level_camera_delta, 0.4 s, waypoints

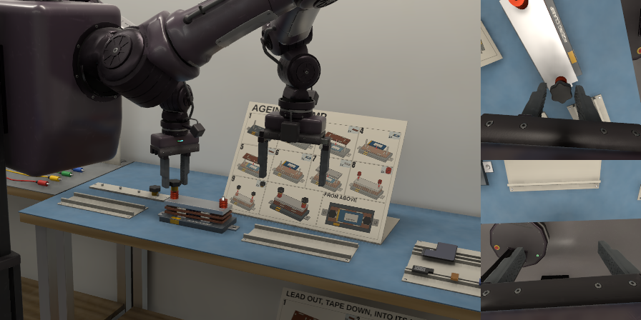R 115 346 1155, 0 100 0, 94 0 -34, 110. L -144 454 1430, 0 100 0, -80 0 -61, 42. Base. Camera 549, 1 27 96, 100 -4 0

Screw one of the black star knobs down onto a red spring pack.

R500500500500500500500 L501500500500396500500 B500500500
